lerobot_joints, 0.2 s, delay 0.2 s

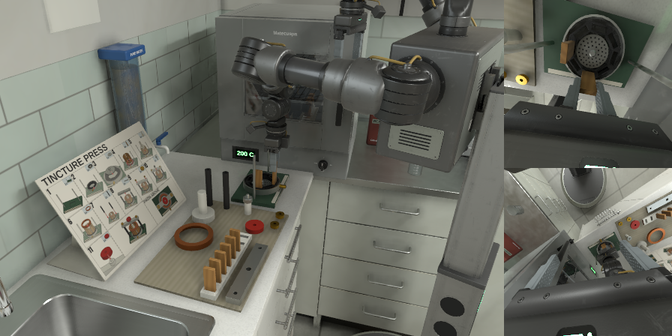R joints 140 7 -88 119 -67 47 -147, 316 -21 1386, 0 0 -100, 0 100 0, 110. L joints 94 1 -120 88 -60 5 16, 510 44 1012, 1 0 -100, 32 -95 0, 27. Torso joints 909. Base. Camera -175 1094 1650, 53 -71 -46, -80 -60 0
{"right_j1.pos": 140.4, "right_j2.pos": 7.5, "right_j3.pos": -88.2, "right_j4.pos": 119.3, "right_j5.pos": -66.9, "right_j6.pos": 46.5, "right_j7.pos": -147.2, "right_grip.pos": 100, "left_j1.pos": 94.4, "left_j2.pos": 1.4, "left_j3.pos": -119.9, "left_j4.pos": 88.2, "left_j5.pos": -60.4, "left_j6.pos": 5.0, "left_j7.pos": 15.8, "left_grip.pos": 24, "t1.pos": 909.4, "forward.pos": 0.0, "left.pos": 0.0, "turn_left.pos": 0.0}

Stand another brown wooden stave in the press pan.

{"right_j1.pos": 140.4, "right_j2.pos": 7.4, "right_j3.pos": -88.2, "right_j4.pos": 119.3, "right_j5.pos": -66.9, "right_j6.pos": 46.5, "right_j7.pos": -147.2, "right_grip.pos": 100, "left_j1.pos": 94.3, "left_j2.pos": 1.4, "left_j3.pos": -120.0, "left_j4.pos": 87.2, "left_j5.pos": -60.2, "left_j6.pos": 5.6, "left_j7.pos": 15.0, "left_grip.pos": 0, "t1.pos": 909.4, "forward.pos": -0.1, "left.pos": 0.0, "turn_left.pos": 0.0}
